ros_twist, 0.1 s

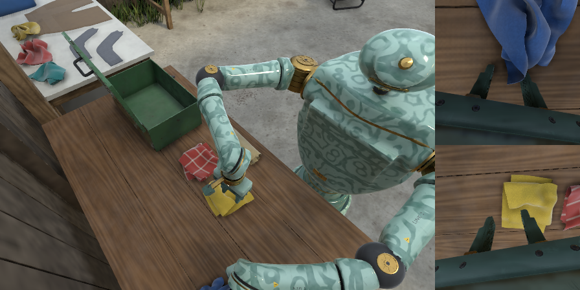R 495 -122 132, 0 0 -100, 17 -99 0, 45. L 647 92 17, 6 -1 -100, -24 -97 0, 46. Base. Camera 729 122 863, -36 -47 -81, -78 62 -2

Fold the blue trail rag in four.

right_twist: {linear: {x: 0.000, y: 0.000, z: 0.000}, angular: {x: 0.00, y: 0.00, z: 0.00}}
right_gripper: {position: 0.045}
left_twist: {linear: {x: 0.013, y: -0.002, z: -0.008}, angular: {x: 0.00, y: 0.00, z: 0.00}}
left_gripper: {position: 0.030}
cmd_vel: {linear: {x: 0.000, y: 0.000}, angular: {z: 0.00}}
